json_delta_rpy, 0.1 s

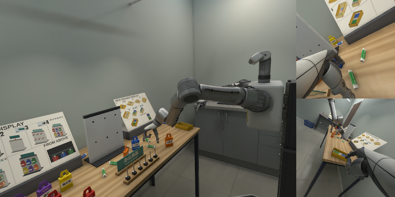R 569 -285 113, 5 25 -97, 43 87 25, 0, tips 27 85 102, 31 119 131, 5 43 70, -10 41 64. L 684 410 55, 0 0 -100, -95 -31 0, 66, tips 9 5 134, 16 -107 135, 7 -47 80, -11 -44 71. Base. Camera 6 1235 553, 62 -76 -17, -78 -62 -7

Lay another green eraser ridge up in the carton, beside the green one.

{"left": {"position": {"x": 0.4, "y": 0.4, "z": -7.3}, "grip": 0.52, "thumb": {"thumb_x": 0.2, "thumb_y": -3.0, "thumb_z": 0.1}, "index": {"index_x": 0.0, "index_y": 3.7, "index_z": 0.2}}}
